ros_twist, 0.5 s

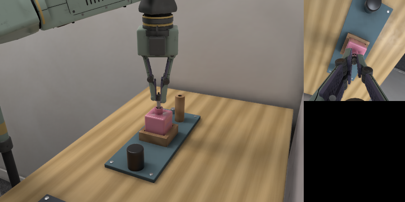R 683 300 132, 0 0 -100, -80 -60 0, 9. Camera 1062 -166 388, -59 69 -42, 76 65 -2

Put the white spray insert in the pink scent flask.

twist: {linear: {x: 0.000, y: 0.000, z: -0.034}, angular: {x: 0.00, y: 0.00, z: 0.00}}
gripper: {position: 0.006}
